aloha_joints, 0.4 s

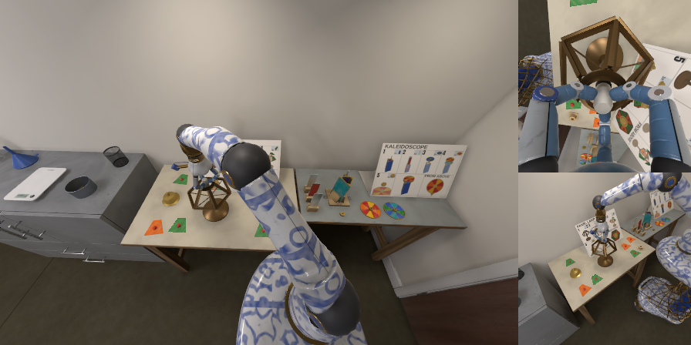R joints -44 45 -1 68 1 67 61, 474 399 235, -1 0 -100, 95 -30 -1, 19, tips 0 -20 132, 15 7 131, -14 9 131. Torso joints 591. Base. Camera 18 153 833, 66 2 -75, 3 -100 0
[-0.775, 0.792, -0.019, 1.189, 0.022, 1.165, 1.059, 0.14, 0.000, -0.020, 0.132, 0.015, 0.007, 0.131, -0.014, 0.009, 0.131, 0.591, 0.000, 0.000, 0.000]

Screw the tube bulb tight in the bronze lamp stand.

[-0.885, 0.799, -0.221, 1.200, 0.179, 1.164, 1.905, 0.03, 0.000, -0.013, 0.128, 0.006, 0.004, 0.126, -0.008, 0.002, 0.126, 0.591, 0.000, 0.000, 0.000]
